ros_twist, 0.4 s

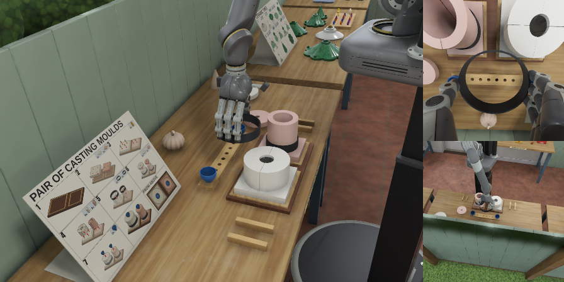R 421 284 987, 1 0 -100, -24 97 0, 143, tips 0 -83 177, 30 79 179, 0 83 178, -30 78 180. Base. Camera -223 1162 1619, 55 -63 -54, -78 -62 -7

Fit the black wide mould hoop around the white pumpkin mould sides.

twist: {linear: {x: -0.233, y: 0.094, z: 0.004}, angular: {x: 0.02, y: 0.00, z: 0.04}}
gripper: {position: 0.128}
thumb: {thumb_x: 0.000, thumb_y: 0.000, thumb_z: 0.000}
index: {index_x: 0.000, index_y: 0.000, index_z: 0.000}
middle: {middle_x: 0.000, middle_y: 0.000, middle_z: 0.000}
ring: {ring_x: 0.000, ring_y: 0.000, ring_z: 0.000}
cmd_vel: {linear: {x: 0.000, y: 0.000}, angular: {z: 0.000}}
